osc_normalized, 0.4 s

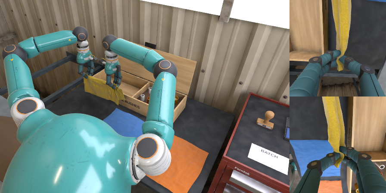R 485 106 162, -1 0 -100, 98 -21 -1, 0, tips 0 -3 145, 12 10 148, -12 10 148. L 523 286 161, 0 0 -100, -98 21 0, 0, tips 0 11 144, 12 -1 146, -12 -3 144. Base. Camera -280 -339 789, 74 27 -62, 36 -93 2

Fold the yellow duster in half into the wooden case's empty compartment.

[0.000, 0.000, -0.002, 0.000, 0.000, 0.000, 1.00, 0.000, 0.000, 0.000, 0.000, 0.000, 0.000, 0.000, 0.000, 0.000, 0.000, 0.000, 0.000, 0.000, 0.000, 0.000, 1.00, 0.000, 0.000, 0.000, 0.000, 0.000, 0.000, 0.000, 0.000, 0.000, 0.000, 0.000, 0.000]
